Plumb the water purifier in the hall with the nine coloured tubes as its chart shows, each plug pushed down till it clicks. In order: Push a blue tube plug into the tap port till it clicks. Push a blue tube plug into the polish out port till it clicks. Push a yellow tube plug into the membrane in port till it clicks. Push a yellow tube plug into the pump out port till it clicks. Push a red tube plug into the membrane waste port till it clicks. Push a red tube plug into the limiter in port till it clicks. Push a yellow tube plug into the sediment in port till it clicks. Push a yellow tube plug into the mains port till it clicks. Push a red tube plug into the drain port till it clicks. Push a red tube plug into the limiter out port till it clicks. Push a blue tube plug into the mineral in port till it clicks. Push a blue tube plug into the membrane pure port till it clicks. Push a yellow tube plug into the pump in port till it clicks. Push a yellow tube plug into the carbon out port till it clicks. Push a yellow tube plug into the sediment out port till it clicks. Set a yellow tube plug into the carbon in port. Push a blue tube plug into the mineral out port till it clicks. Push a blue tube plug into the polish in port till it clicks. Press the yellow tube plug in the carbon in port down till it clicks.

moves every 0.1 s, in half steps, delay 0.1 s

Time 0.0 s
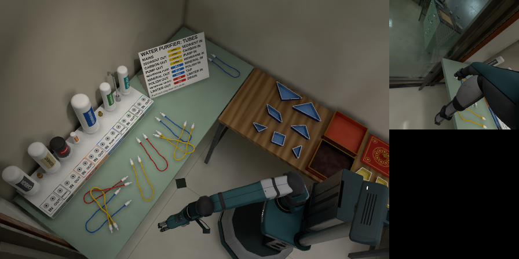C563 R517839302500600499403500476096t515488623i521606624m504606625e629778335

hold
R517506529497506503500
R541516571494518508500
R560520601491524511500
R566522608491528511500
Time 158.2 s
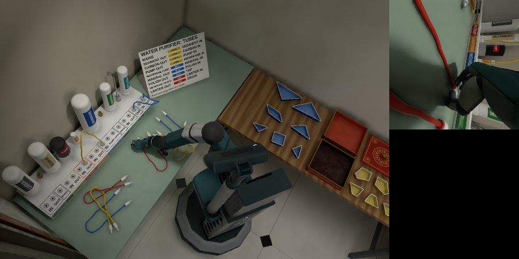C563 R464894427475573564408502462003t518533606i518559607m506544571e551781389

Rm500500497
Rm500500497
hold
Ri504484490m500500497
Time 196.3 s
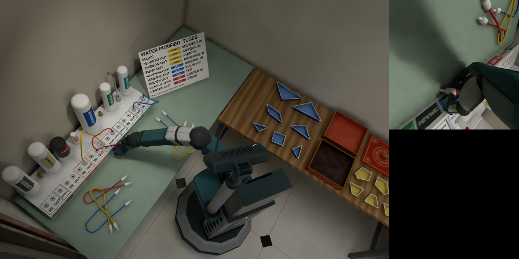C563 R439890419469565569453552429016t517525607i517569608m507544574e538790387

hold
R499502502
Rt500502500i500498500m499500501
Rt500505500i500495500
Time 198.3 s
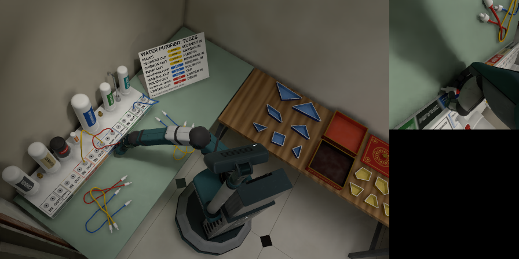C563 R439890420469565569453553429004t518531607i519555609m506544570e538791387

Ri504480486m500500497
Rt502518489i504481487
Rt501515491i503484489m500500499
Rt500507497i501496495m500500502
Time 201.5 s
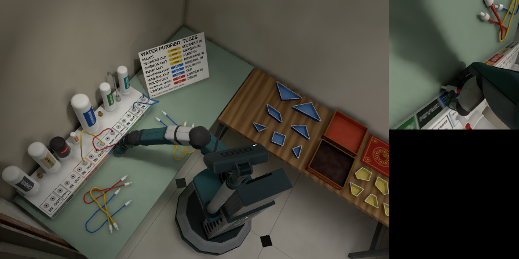C563 R439890421469565570453553430003t517533607i519557608m506545569e538791388

hold
Rm500500497
hold
hold
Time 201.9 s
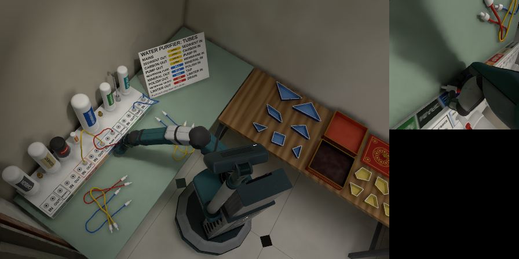C563 R439890421469565570453553430003t517533607i518557608m506545566e538791388

Rt502518490m500500497
hold
hold
hold
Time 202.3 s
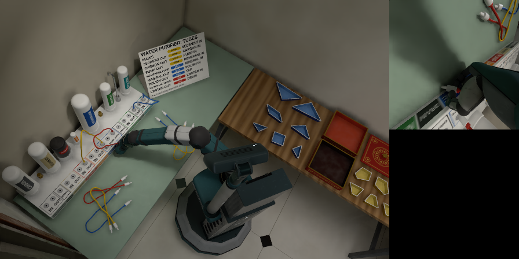C563 R439890421469565570453553430003t517533607i518557608m506545564e538791388

R498492499
R498486499
R498474499
R496462499
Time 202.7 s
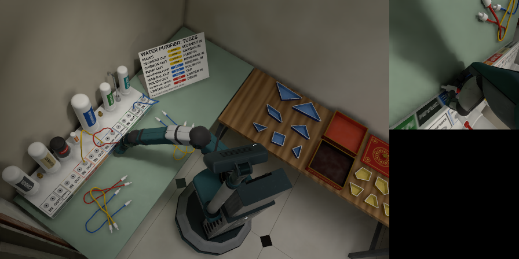C563 R439889421469565570453553430003t518533607i518557608m506545563e538790388

R498456499
R498454499499502502500
R501454496499502504500
R502454491500502506500
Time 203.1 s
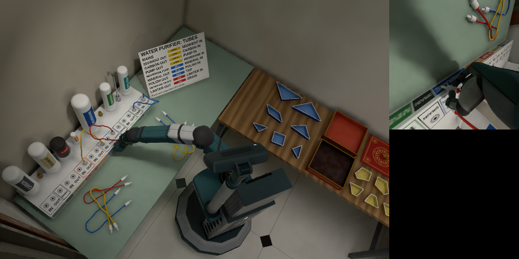C563 R438878421468564570451552430003t518533607i518556608m506545563e542787386

R501452487498502507500
R500450485498502509500
R499450484498504513500
R498450478498504515500
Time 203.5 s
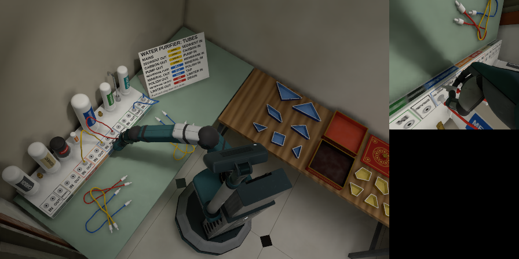C563 R438869418466563570447548430003t517533607i518556608m506545563e546784385

R494452471496502516500
R487456462496502516500
R480458454495500518500
R476464446495498518500
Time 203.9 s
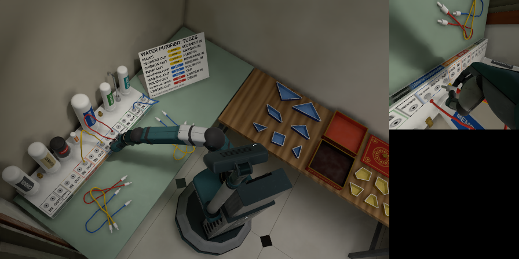C563 R436859411460561568441540430003t517533607i518556608m506545563e552780382

R476472445493498519500
R474484445493498521500
R469498449492500521500
R461508451490500524500
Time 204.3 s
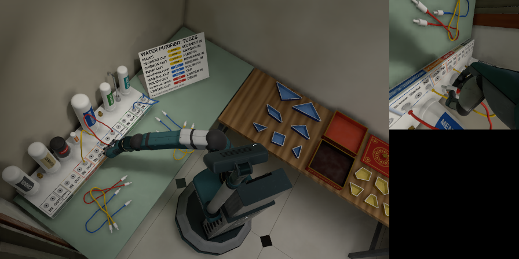C563 R430854400450557565436527428003t517533607i518556608m506545563e553779379

R454518457490502524500
R448524465490502522500
R448526478489502520500
R448528492491504519500
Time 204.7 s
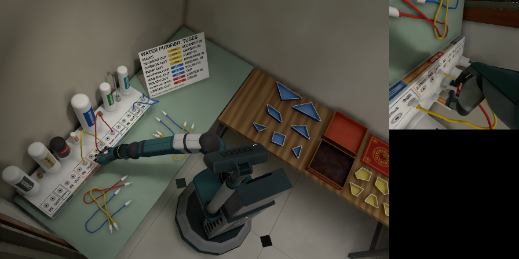C563 R419858392443554562432511427003t518533607i518556608m506545563e547782377

R448528507492506517500
R446530515492506515500
R455532517495504512500
R466536514498502507500
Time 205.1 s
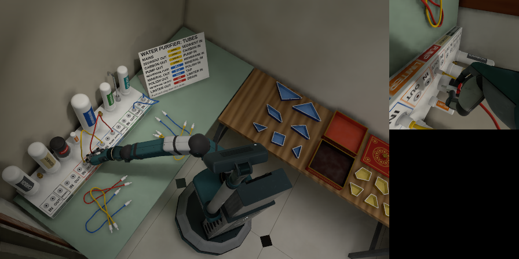C563 R408864394439551561429499430003t517533607i518556608m506545563e537790378

R480540510
R490540507501500502500
R497526503
R500510500500500500500
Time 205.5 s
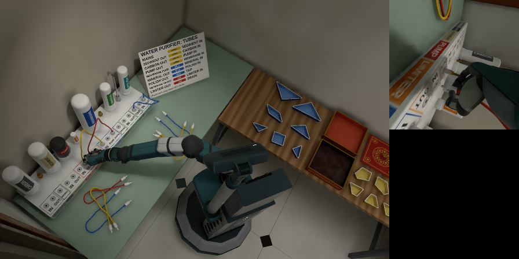C563 R404873396439550562428497431003t517533607i518556608m506545563e531796379

hold
hold
hold
hold
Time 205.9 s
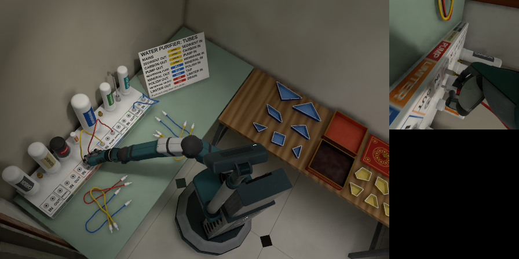C563 R404873396439550561428497431003t517533607i518556608m506545563e530797379

hold
R500506500
R500512500
R500510500
hold
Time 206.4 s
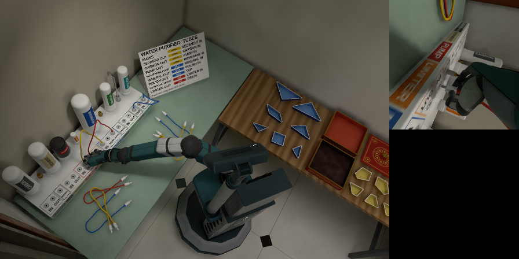C563 R404874396439550561428497431003t517533607i518556608m506545563e529798379

hold
R500502500
hold
hold
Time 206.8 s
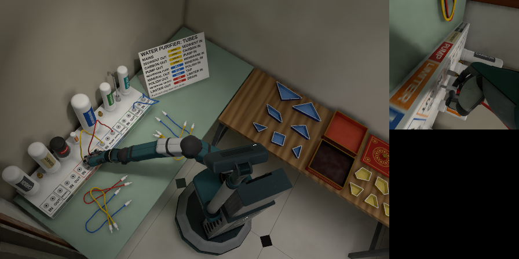C563 R404875396439550561428497431003t517533607i518556608m506545563e529798379

hold
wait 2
R502504501
R504506501
R504508501
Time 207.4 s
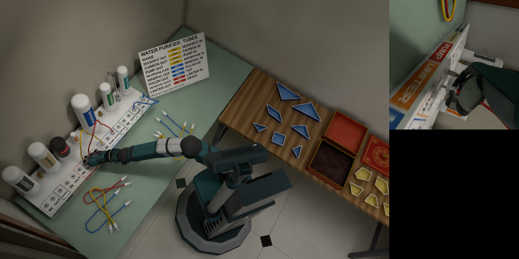C563 R404875396439550561428497431003t517533607i518557608m506545563e529798379

R502508499
R502506499
R504504501
R506504500
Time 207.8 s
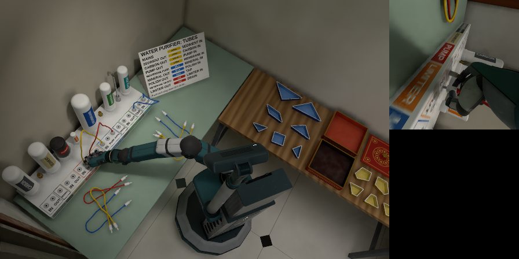C563 R404876395439550561428497431003t517533607i518557609m506545563e529798379

hold
R504506501
R502508501
hold
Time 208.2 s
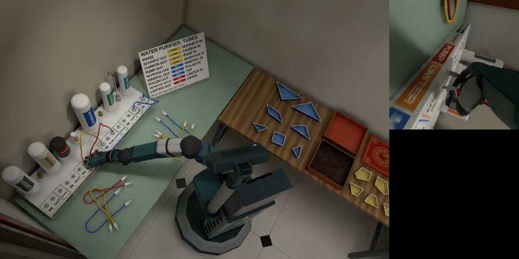C563 R405876395439550561428496431003t517533607i518557609m506545563e529798379

R501510502
hold
hold
hold
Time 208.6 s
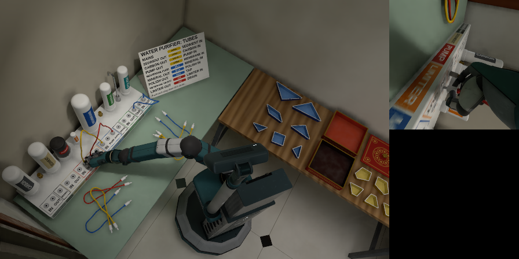C563 R405877395439550561428496431003t517534607i518557609m506545563e529798379

hold
hold
R500508500495502491500
R500510500489506482500
R501510502484508482500
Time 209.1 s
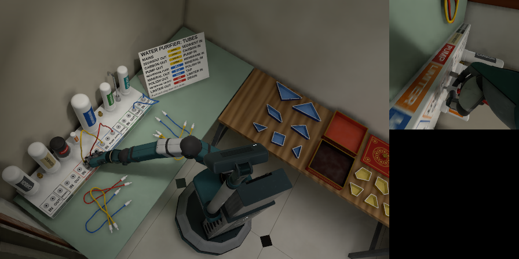C563 R405877395440552561428497431003t517534607i518557609m506545563e529798379

R501508502482510482500
R499508504480512483500i504482488m500500499
R499510504481512485500
R499510504481514485500
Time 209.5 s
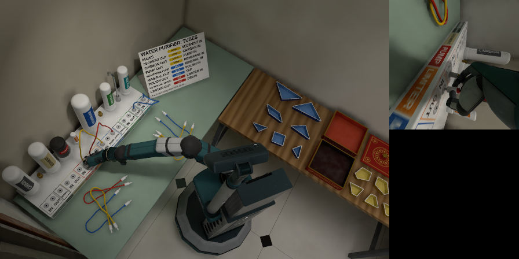C563 R405877395451566557423497436003t516533607i518557609m506545563e529799379

R499510504481514485500
R498510507479516485500
R498510507479518485500
R498510507479518485500
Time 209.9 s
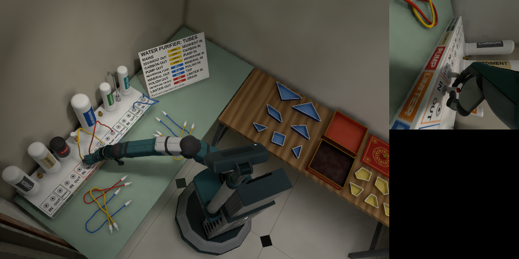C563 R405878395462577551417496444003t515533607i518557610m506545562e528800380

R498510507477520486500
R498510509478522488500
R496510509476524488500t505519488i504481486
R497512511476526488500
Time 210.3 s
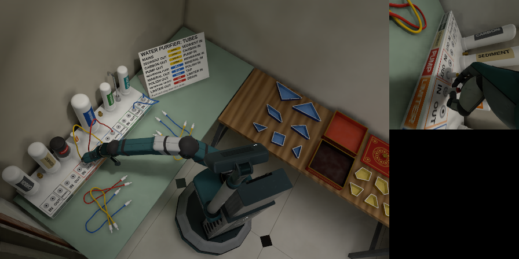C563 R405878394476588541410495457003t514533607i519557610m506545562e525803380

R497512511476524490500
R497512511485518492500
hold
R498508515t504513493i502489493
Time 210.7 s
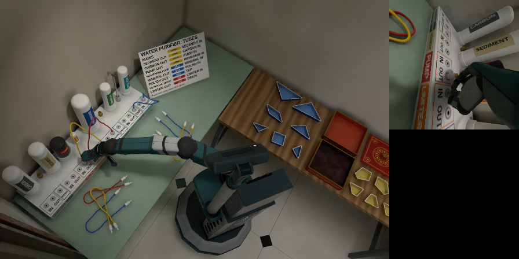C563 R406879393484593532405495469000t516540604i520549605m506545562e524804381

R499508517498504499500
Ri502488493
Rt504514492i503487491
Rt504515491i503486490
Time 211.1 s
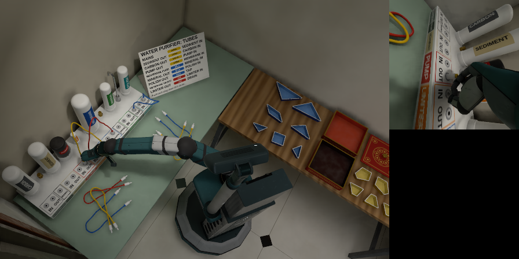C563 R406879393484593532405494470000t516540605i520549606m506545562e524804381

Ri503486490
Rt504516491
R498508515
hold
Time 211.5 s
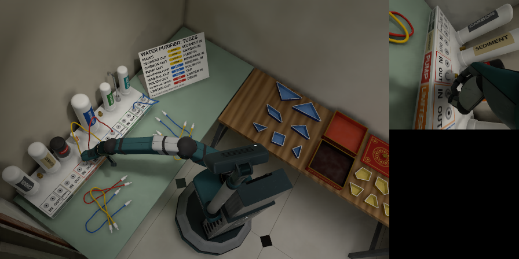C563 R406879394484593532405494470000t516540605i520549607m506545562e524804381

Ri503485489
hold
hold
Rt504516490
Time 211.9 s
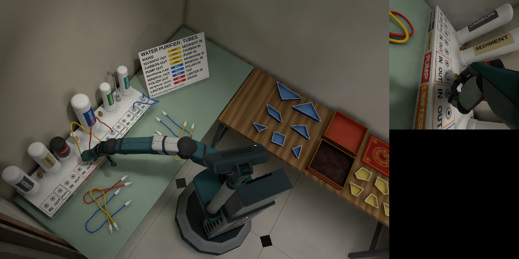C563 R406878394484593532405494470000t516540606i520549607m506545562e524804381

hold
hold
hold
hold
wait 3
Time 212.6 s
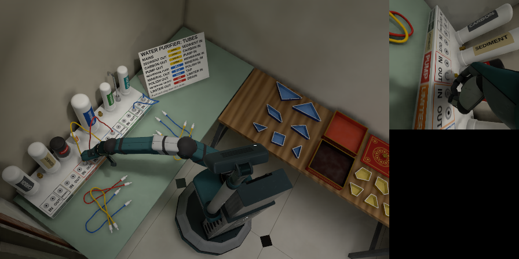C563 R406878394484593532405494470000t516540606i520549607m506545562e524804381

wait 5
R498510513
hold
hold
hold
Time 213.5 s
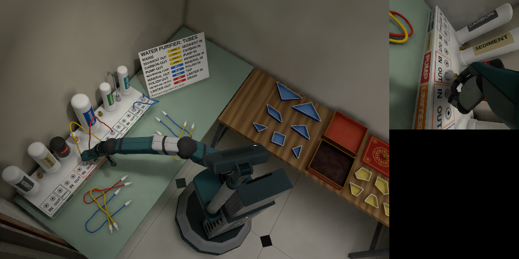C563 R405878394484594532405494470000t516540606i520549607m506545562e524804381

hold
hold
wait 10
R501508510i503486489m500500501
R500506508t503508496i501494494m500499503
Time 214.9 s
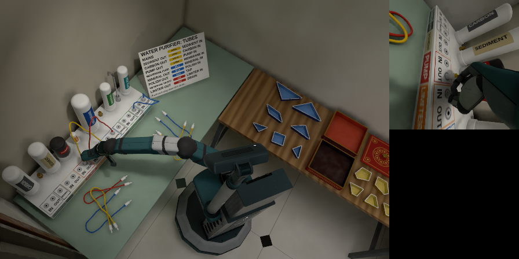C563 R405878394484594532405494470000t516540606i520549607m506545562e524804381

R499504504499500496500t502496499i499509499m500498507
R501502504t502489501i498518501m500497509
R501504504t501486501i497517501m500499509
Rt500490502i496518502
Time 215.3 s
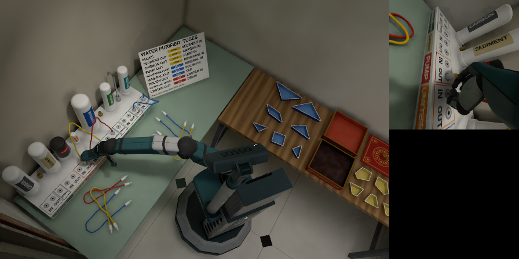C563 R406878393485594531405495470004t517532606i519559606m506542572e525804381

Rt500494501i497515501
Rt500498500i496515501m500501501
Ri496515502
Ri496515503
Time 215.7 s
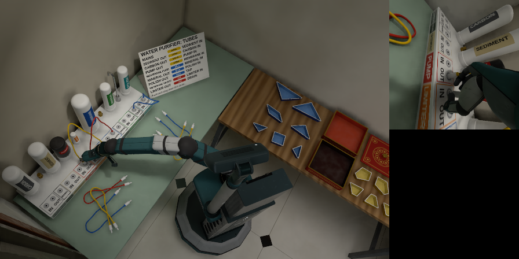C563 R407879393485594532405495469012t517527607i518564605m506543574e525804381

hold
Ri496515503
hold
Ri496515503
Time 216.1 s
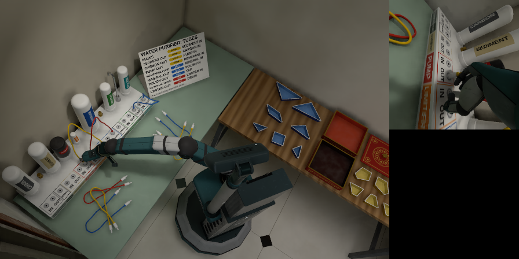C563 R407878393485594531405495469014t517527606i517566607m506544575e525803381

hold
hold
hold
hold
R495488504t500499500i497514501
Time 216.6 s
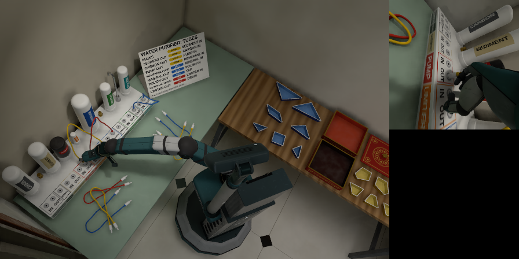C563 R407879393485594531405495469014t517526606i517568608m506544575e525803381

R503476497499500498500
R514460490i497513501
R524452483
R530458481496502499500i498504500
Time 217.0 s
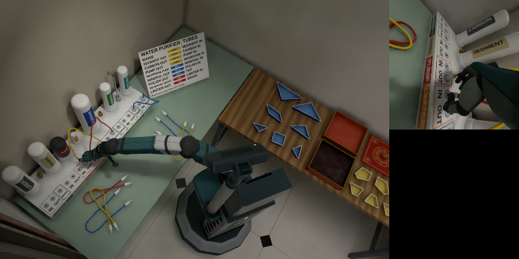C563 R409874391485594531405495469020t517526606i516577609m506544575e527800380

R532470487491506498500i499499500
R529480494485516498500i501493499
R526484497479524500500i501490499
R525488499475528499500i501491499
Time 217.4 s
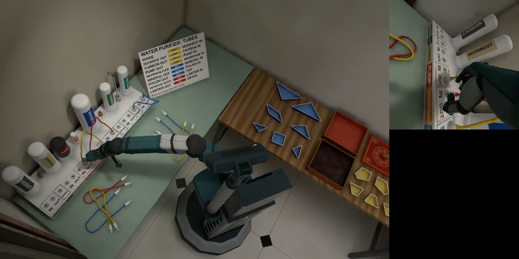C563 R416868388487596524403493477020t517525606i516576609m506544575e533794379

R521488500472532498500
R518492503470534498500
R516494504469536501500
R514496506469536501500
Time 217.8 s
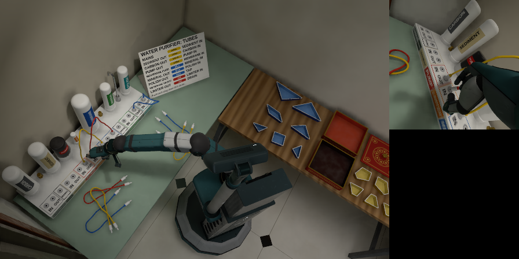C563 R420866387491599506400491502016t517526606i517569608m506544575e537790379

R511496509470536503500
R506498513472536504500
R504500513473534506500
R502502516471534508500
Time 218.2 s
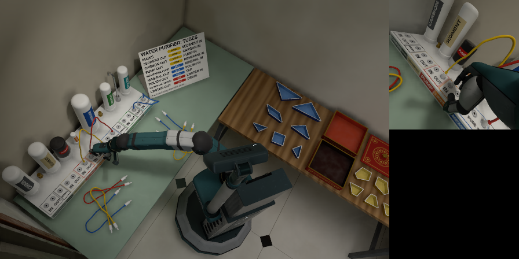C563 R422865389487598485406493534016t517526606i517569608m506544575e540788380

R499502519472536512500
R498502523471534517500
R498504523472534518500
R498504523472532518500
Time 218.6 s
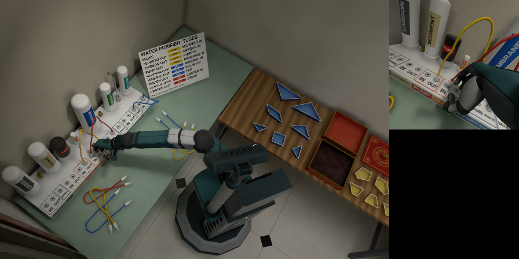C563 R421866393470591470419493558016t517526606i517569608m506544575e542787382

R495504524473530520500
R493506525473528520500
R493508525473526520500
R490508524474524520500
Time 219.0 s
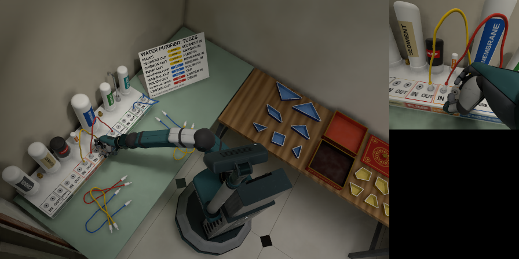C563 R419866396453580462433495574016t517526606i517569608m506544575e542786383

R488508522477522521500
R484510523480518518500
R479512521484514515500
R471520508488508510500i500499499
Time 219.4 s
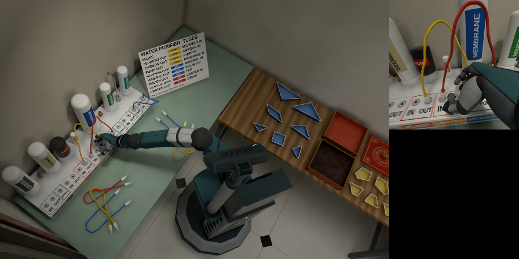C563 R415867401437566459445499583016t517526606i517569608m506544575e540788385

R468526497
R479520493
hold
hold
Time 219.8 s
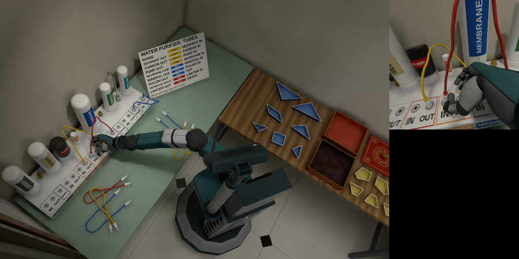C563 R410871401434562458446500584016t517526606i517569607m506544575e535793386

hold
hold
hold
hold
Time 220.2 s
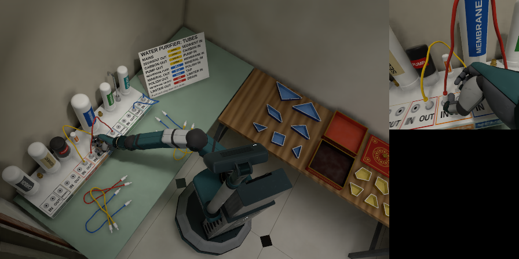C563 R410871401434562458446500584016t517526606i517568607m506544575e535793386

hold
R497504497501500504500
R496506495502498506500t500502500i500498500m500500499
R496510493502498506500t500499500i500500501m500500499
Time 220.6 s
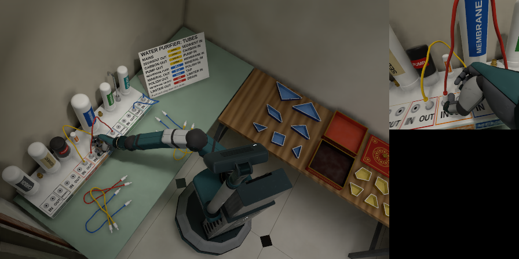C563 R410872401433561458446498584015t517526606i517568607m506544574e534794386

R495510491502498506500t500502500i500498500
R495510491504498505500t500500501i500499500m500500501
R495510491504498505500t500501500i500499500
R493510491502498506500
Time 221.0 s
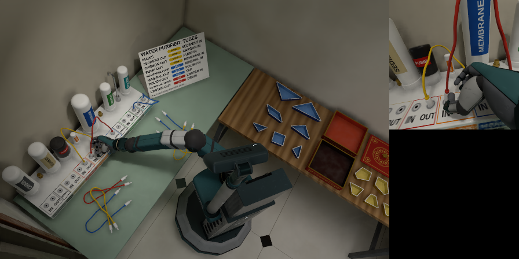C563 R409873399432560458444494583014t517527607i517567608m506544574e533795385

R493512491
R493512491501498504500t500499500
R493510490
R491510490
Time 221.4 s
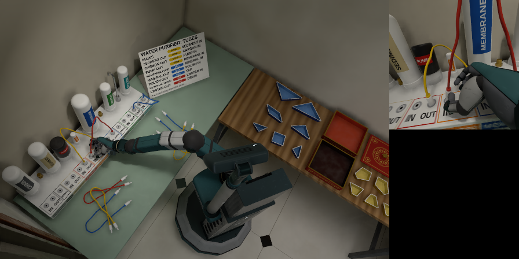C563 R408875399431559459444491582014t517527606i517567608m506544575e532796385

R491510490
R490510488498498501500
R488510489
R488510489
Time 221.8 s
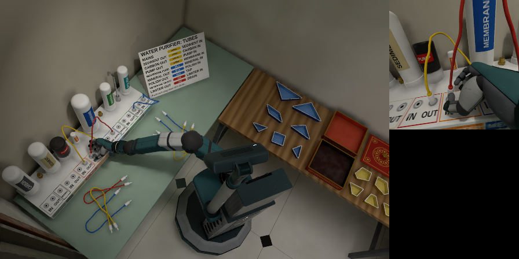C563 R406877397431559458443491582014t517526606i517567608m506544575e530798385

R488508489
hold
Rm500500499
hold
